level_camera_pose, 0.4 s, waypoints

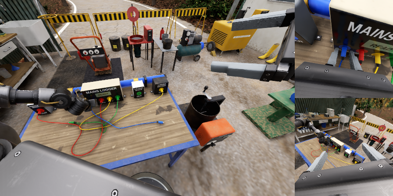R 168 88 227, -72 28 64, 52 -39 76, 110. L -386 576 471, -17 71 68, 97 0 24, 33. Base. Head 16 48. Camera 634, 0 74 67, 100 0 0
R542522307428528564552461576110 L404644368483571568597500524033 B500500500 E500500

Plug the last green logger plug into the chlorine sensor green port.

L407629356483572568597500524030
